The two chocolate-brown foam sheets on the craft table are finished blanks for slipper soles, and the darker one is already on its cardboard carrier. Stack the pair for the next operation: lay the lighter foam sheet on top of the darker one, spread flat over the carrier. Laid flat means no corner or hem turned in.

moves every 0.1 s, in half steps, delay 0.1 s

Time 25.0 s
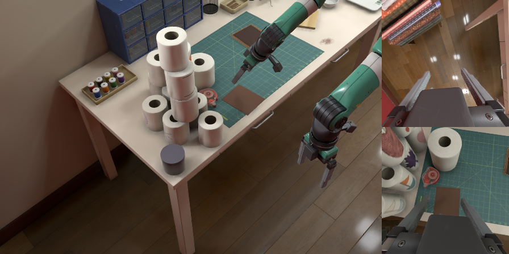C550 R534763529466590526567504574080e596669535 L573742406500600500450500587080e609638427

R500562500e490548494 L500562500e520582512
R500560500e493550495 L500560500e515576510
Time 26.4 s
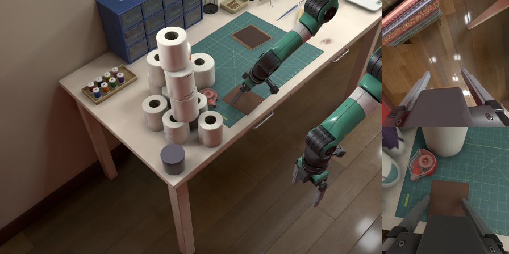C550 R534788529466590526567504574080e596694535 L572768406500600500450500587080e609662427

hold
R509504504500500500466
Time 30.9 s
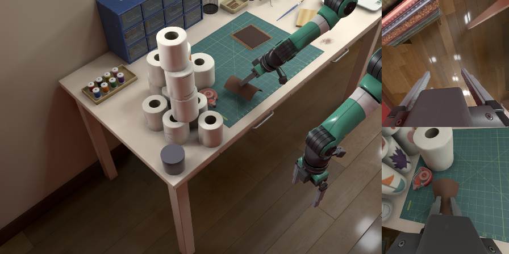C550 R537778538449582526565517574022e615696546 L572768405500600500450500587080e609662427

R514498588507506487500
R516496610507506483500
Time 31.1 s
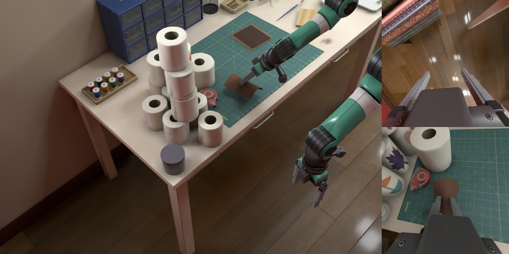C550 R538778543452583527567515573022e618696546 L573768406500600500450500587080e609662427

R519496624506506481500
R519498628503508480500
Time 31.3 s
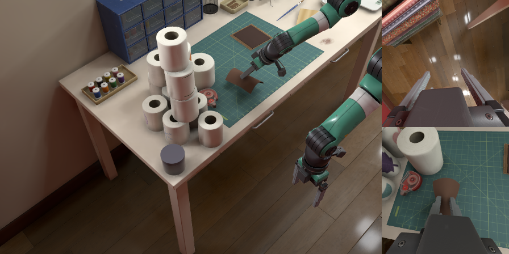C550 R540777553457585529569510572022e620696546 L573768406500600500450500587080e609662427

R519498628502508483500
R518498629500508484500
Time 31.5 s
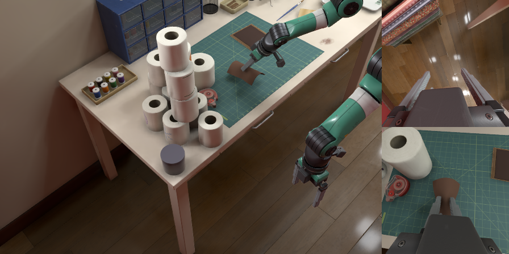C550 R542777564463588530571505570022e619696544 L573768406500600500450500587080e609662427

R519500631500508487500
R519500631499508489500
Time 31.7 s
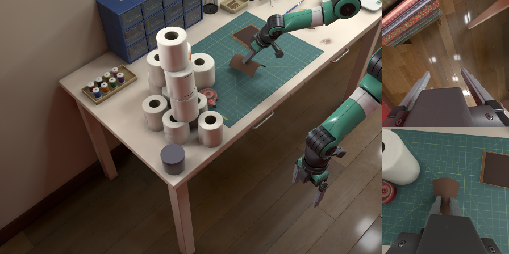C550 R544777575468590531572503569022e617696544 L573768406500600500450500587080e609662427

R519500631499508494500
R518500629500508496500
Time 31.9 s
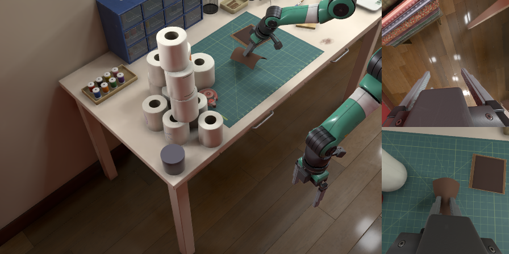C550 R547777590471591530574501567022e613696545 L572768406500600500450500587080e609662427

R519502631500508496500
R518504629501508497500
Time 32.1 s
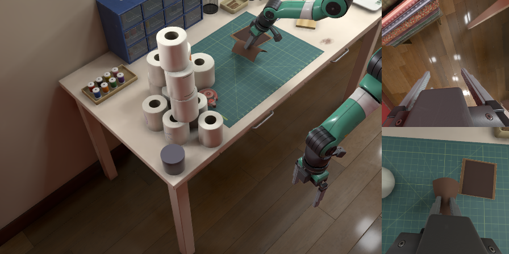C550 R549778601473591531576501565022e609696548 L573768406500600500450500587080e609662427

R518504625502508499500
R515504612502508499500
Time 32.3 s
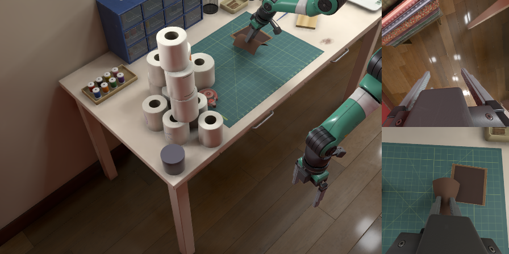C550 R551778612474591531577501563022e605695554 L572768406500600500450500587080e609662427

R513502591
R510500569
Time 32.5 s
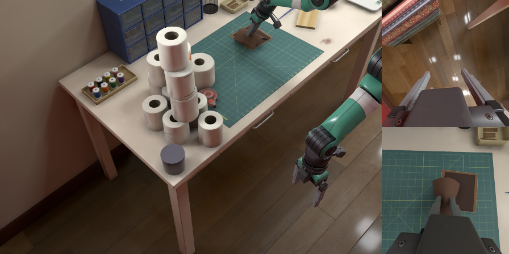C550 R552778622475591532579500562022e602694560 L572768406500600500450500587080e609662427

R508500539500502500500
hold
